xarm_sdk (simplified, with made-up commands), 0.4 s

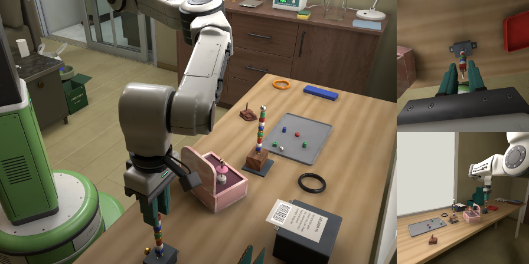R 183 -614 926, 0 0 -100, -83 -56 0, 24. Base. Camera 60 -1052 1413, 36 75 -56, 90 -43 0
arm.set_servo_cartesian([182.8, -614.4, 926.1, -179.9, 0.3, -55.7])
arm.set_gripper_position(214)
base.move(0.0, 0.0, 0.0)

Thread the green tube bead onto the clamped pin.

arm.set_servo_cartesian([182.9, -614.5, 939.4, -179.9, 0.3, -55.7])
arm.set_gripper_position(213)
